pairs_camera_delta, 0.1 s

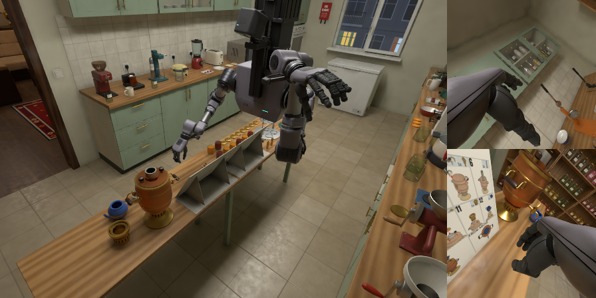R -272 68 1556, -4 83 55, -58 43 -69, 28, tips 15 25 124, 22 69 125, 5 69 125, -11 40 66, -27 38 60. L 245 -99 615, 32 94 -14, -11 18 98, 96, tips 15 12 123, 26 -105 124, 5 -106 125, -16 -106 122, -40 -102 103. Base. Camera 1117, 4 -83 -55

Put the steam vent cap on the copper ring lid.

R: position x=+26 y=+13 z=+35 rotation rx=+0.3 ry=-7.2 rz=-4.8 grip=+1 thumb thumb_x=+0 thumb_y=+0 thumb_z=+0 index index_x=+0 index_y=+0 index_z=+0 middle middle_x=+0 middle_y=+0 middle_z=+0 ring ring_x=+0 ring_y=+0 ring_z=-1 little little_x=+0 little_y=+0 little_z=+0 | L: position x=+0 y=+0 z=+0 rotation rx=+0.0 ry=+0.0 rz=-0.1 | base forward=+0 left=+0 turn_left=+0.0
